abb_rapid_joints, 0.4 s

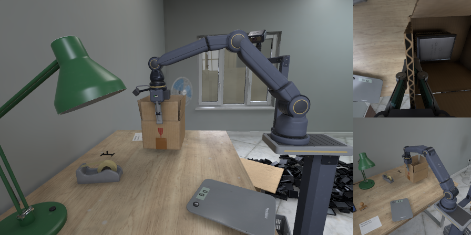R joints -6 40 -9 69 2 72 1, 628 -6 1069, 0 -7 -100, -4 -100 7, 3. Camera 475 722 1261, 11 -96 -24, -99 -10 -3
MoveAbsJ [-6.3,39.7,-9.1,68.6,2.0,72.1,1.0], vmax, fine, tool0;
g_MoveTo 3.4;

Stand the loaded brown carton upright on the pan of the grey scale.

MoveAbsJ [-18.8,31.5,-9.5,82.6,0.9,67.6,17.4], vmax, fine, tool0;
g_MoveTo 0.4;
